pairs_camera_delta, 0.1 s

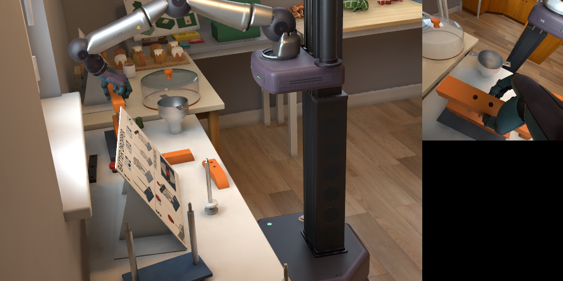R -335 -157 2078, -9 76 64, 96 -10 25, 30, tips 15 24 124, 23 69 125, 6 69 125, -10 43 56, -22 42 51. Base. Camera 1668, -8 -90 -42

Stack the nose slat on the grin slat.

position x=+0 y=+2 z=+1 rotation rx=+0.0 ry=+0.2 rz=+0.0 grip=-15 thumb thumb_x=+2 thumb_y=+33 thumb_z=-12 index index_x=-1 index_y=-17 index_z=-5 middle middle_x=-1 middle_y=-16 middle_z=-6 ring ring_x=+0 ring_y=+0 ring_z=+0 little little_x=+0 little_y=+0 little_z=+0 | base forward=+0 left=+0 turn_left=+0.0
